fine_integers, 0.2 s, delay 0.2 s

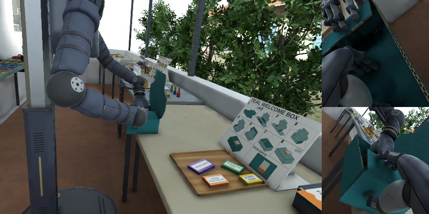R 301 -121 852, 20 52 -83, 23 80 56, 74, tips 16 35 123, 31 122 116, 4 126 121, -14 122 116, -32 112 96. L 349 26 817, 0 -1 -100, 6 100 -1, 69, tips 15 -4 124, 20 -86 126, 4 -90 125, -12 -91 122, -27 -93 108. Base. Camera 35 -1048 1234, 37 89 -28, 93 -35 11
30052,-12079,85240,4227,28569,8604,7437,1628,3480,12332,3084,12232,11553,362,12602,12059,-1440,12176,11568,-3166,11230,9638,34852,2639,81694,889,31378,-124,6933,1529,-387,12427,2024,-8633,12558,360,-9005,12484,-1247,-9121,12165,-2732,-9257,10801,0,0,0

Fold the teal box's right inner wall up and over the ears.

30242,-11990,84848,3925,29550,6269,7095,1124,3622,12252,3134,12237,11521,588,12258,12271,-1444,12188,11562,-3161,11233,9635,34721,2874,80853,896,31415,48,7146,1483,-414,12440,2092,-8950,12566,360,-9025,12490,-1241,-9096,12159,-2730,-9311,10833,-3,10,0
